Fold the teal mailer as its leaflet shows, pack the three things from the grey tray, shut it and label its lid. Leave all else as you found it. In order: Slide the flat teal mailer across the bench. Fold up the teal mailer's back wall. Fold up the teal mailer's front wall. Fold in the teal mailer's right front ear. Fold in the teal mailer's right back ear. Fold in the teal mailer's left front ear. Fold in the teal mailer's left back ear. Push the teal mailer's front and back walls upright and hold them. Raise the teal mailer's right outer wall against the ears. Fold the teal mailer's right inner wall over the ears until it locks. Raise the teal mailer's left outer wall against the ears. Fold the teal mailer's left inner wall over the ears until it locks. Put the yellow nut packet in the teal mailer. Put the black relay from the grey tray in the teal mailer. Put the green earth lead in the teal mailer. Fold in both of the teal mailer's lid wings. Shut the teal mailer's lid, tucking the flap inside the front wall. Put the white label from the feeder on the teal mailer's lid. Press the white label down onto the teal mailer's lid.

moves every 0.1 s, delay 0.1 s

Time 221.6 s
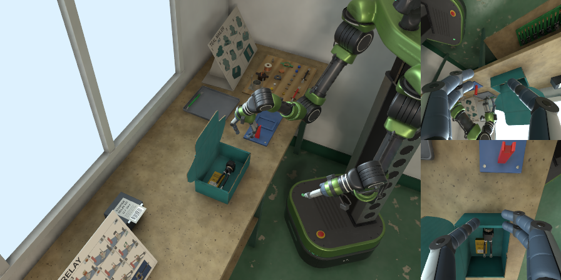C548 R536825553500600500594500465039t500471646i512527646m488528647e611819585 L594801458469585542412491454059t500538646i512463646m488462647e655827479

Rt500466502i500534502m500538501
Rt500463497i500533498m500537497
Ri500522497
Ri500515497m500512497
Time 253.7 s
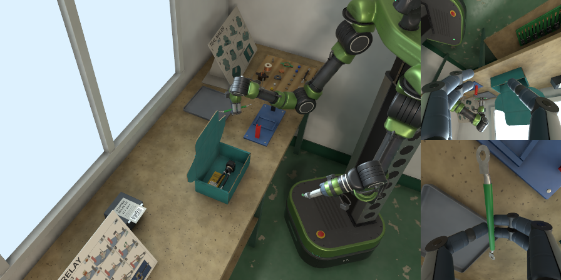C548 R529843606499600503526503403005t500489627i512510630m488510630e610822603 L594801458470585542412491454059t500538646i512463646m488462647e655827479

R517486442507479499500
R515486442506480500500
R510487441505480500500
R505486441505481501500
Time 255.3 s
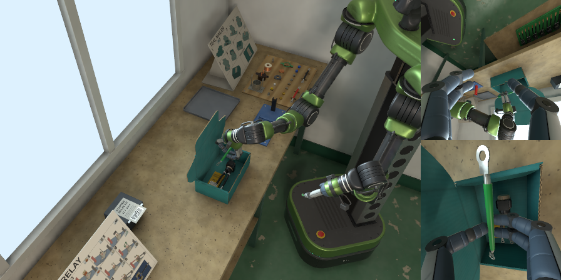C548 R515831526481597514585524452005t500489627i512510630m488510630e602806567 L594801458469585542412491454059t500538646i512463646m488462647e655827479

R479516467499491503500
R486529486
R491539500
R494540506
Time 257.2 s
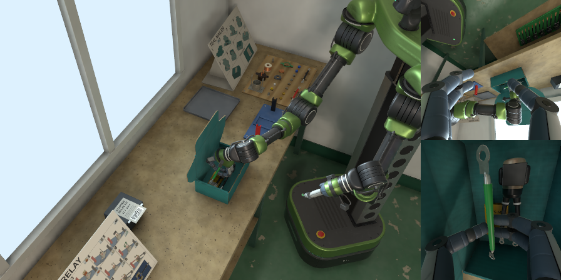C548 R506847517477597512588526461005t500489627i512510630m488510630e598800562 L594801458469585542412491454059t500538646i512463646m488462647e655827480

R499514502
R500510502
hold
hold
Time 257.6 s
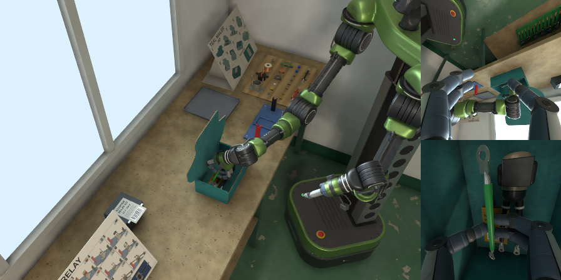C548 R506853517477597512588526461005t500489627i512510630m488510630e598799562 L594801458469585542412491454059t500538646i512463646m488462647e655827480

R501499501
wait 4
R501498500
hold
hold
Rt500506497
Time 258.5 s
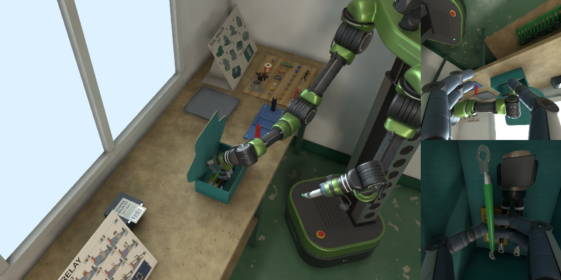C548 R506853517477597512588526461005t500489627i512510630m488510630e598799562 L594801458469585542412491454059t500538646i512463646m488462647e655827480

hold
hold
Rt500503499i500497499m500497499
Rt500499500i500499500m500499500
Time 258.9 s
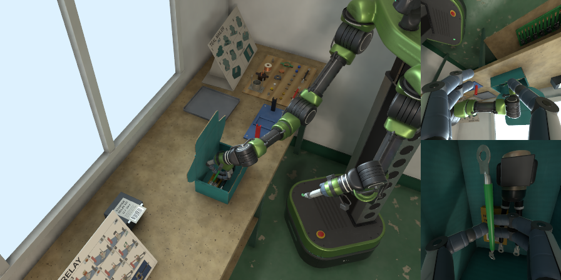C548 R506853517477597512588526461004t500489627i512510630m488510630e598799562 L594801458469585542412491454059t500538646i512463646m488462647e655827480

Rt500498500i500501500m500501500
Rt500497500i500503500m500503500
Ri500504499m500504499
hold
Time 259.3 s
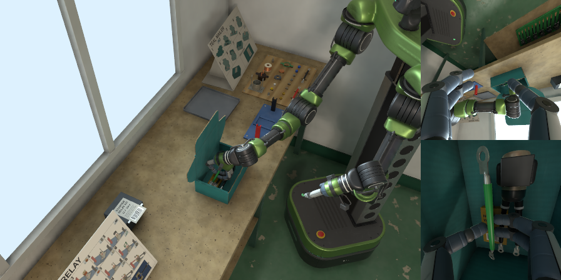C548 R506853517477597512588526461009t500486628i512512631m488512631e598799562 L594801458469585542412491454059t500538646i512463646m488462647e655827480

Rt500498500
hold
Rt500498499
hold
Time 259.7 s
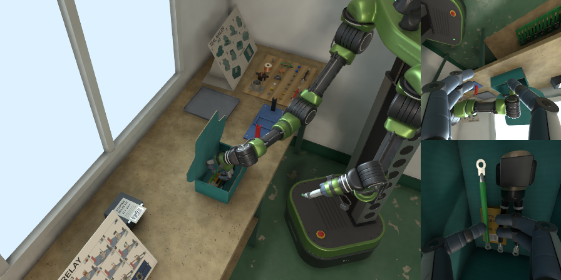C548 R506853517477597512588526461013t500485628i512515630m488515630e598799562 L594801458469585542412491454059t500538646i512463646m488462647e655827480

hold
hold
R501493501
R501481501
R503467500
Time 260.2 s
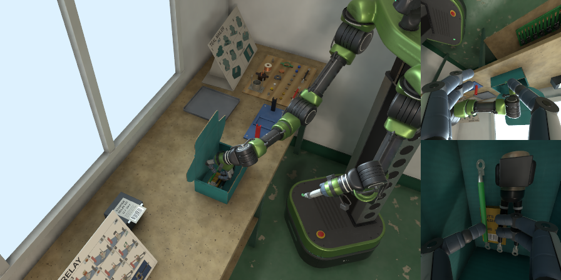C548 R506852517477597512588526461014t500484627i512515630m488515630e598799562 L594801458469585542412491454059t500538646i512463646m488462647e655827480

R507456498t500501501
R510449496i500501500m500501500
R512447496t500500502
R510456497
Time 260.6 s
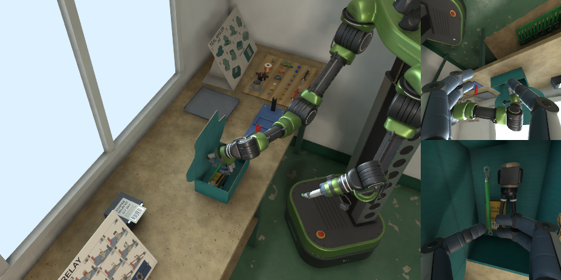C548 R507839516477597512588526461014t500484628i512515630m488515630e598800562 L594801458469585542412491454059t500538646i512463646m488462647e655827480

R507474499t500499501
R503489500
hold
hold
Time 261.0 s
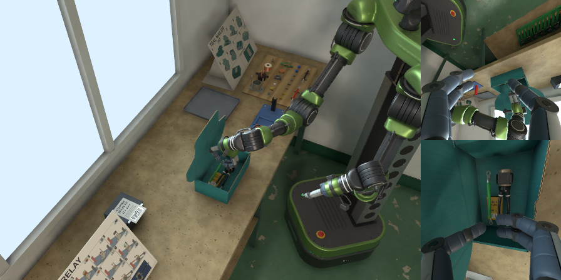C548 R510828515477597512588526460015t500484629i512516630m488516630e599799560 L594801458469585542412491454059t500538646i512463646m488462647e655827480

hold
R501498501 L501497501
R501493501e499493500 L501492501e499493500
R501485501e499485500 L501484501e500485500
R501476501e499477500 L501476501e499477500
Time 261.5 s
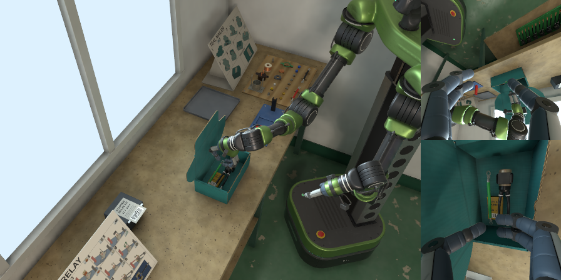C548 R510827515477597512588526460015t500484629i512516630m488516630e598798560 L594800458470585542412491454059t500538646i512463646m488462647e655826479

R501469502e499473499 L501470502e497473497
R501469502e499472499 L501469502e497473496
R501471501e499473499 L501471502e498473498
R501472501e499473499 L501472501e498474499
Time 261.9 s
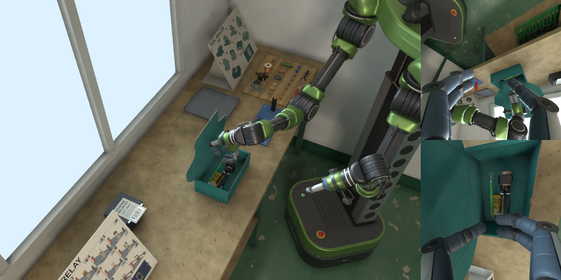C548 R510818515477597512588526461015t500484629i512516630m488516630e598790560 L594791458469585542412491454059t500538646i512463646m488462647e654818478

R501473501e499473500 L501473501e499474499
R501474501e499473500 L501474501e500474500
R501474501e499473500 L501474501e500474501
R501474502e499473500 L501474501e500474501
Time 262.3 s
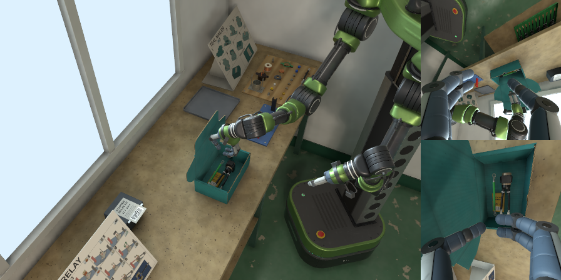C548 R510809515477597512588526460015t500484629i512516630m488516630e598781560 L594781458469585542412491454059t500538646i512463646m488462647e654809478

R501473502e499473500 L501473502e500474500
R500475502e499473500 L501475502e500475501
R500480501e500475500 L501480502e503477505
R501487501e500482500 L501488501e504484505
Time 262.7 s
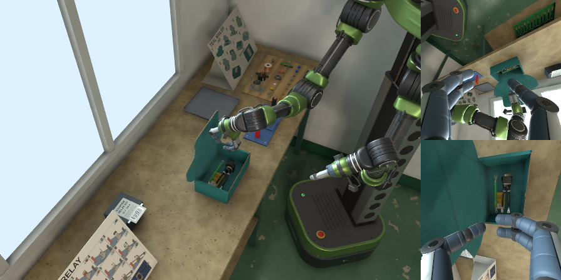C548 R510800515477597512588526460015t500484629i512516630m488516630e598772560 L594772458469585542412491454059t500538646i512463646m488462647e654800478

hold
hold
hold
R513500521493502499500t500497501i500502501m500502501 L493510512504494497500
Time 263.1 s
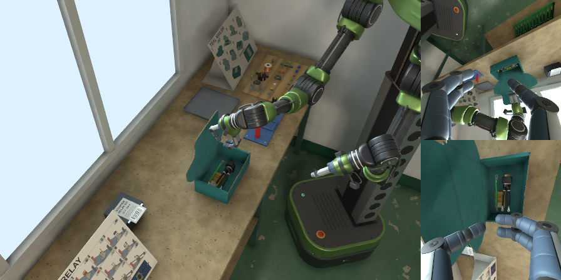C548 R510797515477597512588526460015t500484629i512516630m488516630e599767560 L594770458469585542412491454059t500538646i512463646m488462647e656796480

R527500541487504498500t500489501i500511501m500511501 L486521524508487495500
R538501557482506497500t500481504i500519504m500519504 L482530534510483493500
R541499561481506497500t500481507i500518506m500518506 L482531538510481493500
R542500561481505497500i500513506m500513506 L484532538510480493500
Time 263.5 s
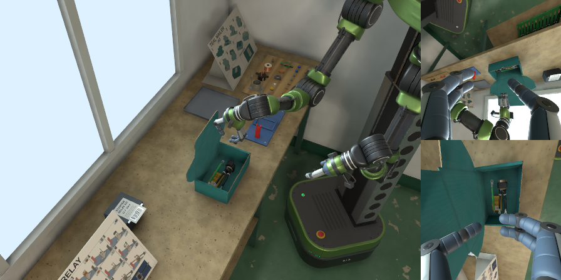C548 R517797525479598501587519454034t500474631i512525632m488525632e604778570 L590776463469584545417499444059t500538646i512463646m488462647e658798487

R542501559481505497500t500494504 L485533537509480494500
R541501558481505497500 L486533537509480494500
R541501558481506498500i500501501 L487531538508479495500
R542501559482506498500 L489530540508479495500
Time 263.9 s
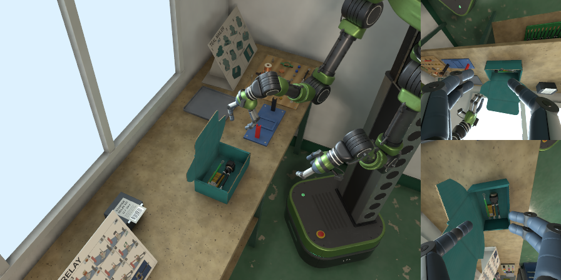C548 R531798545481596479584505446059t500461637i512537638m488537638e617791588 L584787477465581547433513427059t500538646i512463646m488462647e667800498

R542502559482505498500 L491528538507480496500
R542502559482505498500 L494520527505486497500
R542501558481505498500
R543501557482506498500
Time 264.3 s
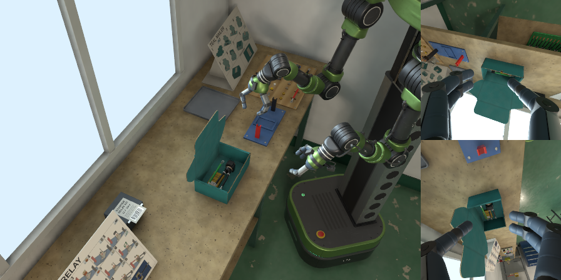C548 R546798565480589459580491441060t500461637i512538638m488537638e634799604 L580797489458579545453523415059t500538646i512463646m488462647e677800504

R540500552483505498500
R529500536488504498500 L501499500
hold
R505500505
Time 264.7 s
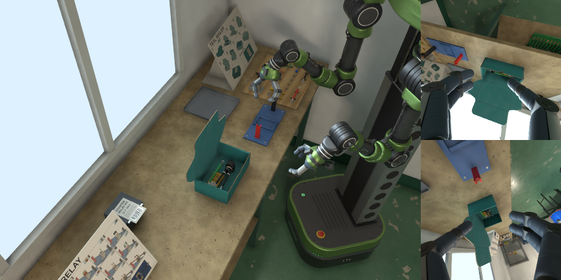C548 R559798583479579443576477440060t500461637i512538638m488537638e654800611 L580798490458579545455524414059t500538646i512463646m488462647e677800504

hold
hold
hold
hold
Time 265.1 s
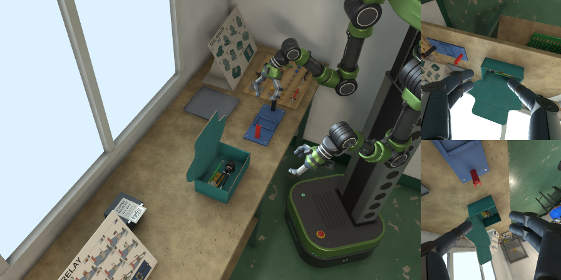C548 R560799584479579442576475440060t500461637i512538638m488537638e655800611 L580798490458579545455524414059t500538646i512463646m488462647e677800504

R502499500
L502499501
hold
R501500500
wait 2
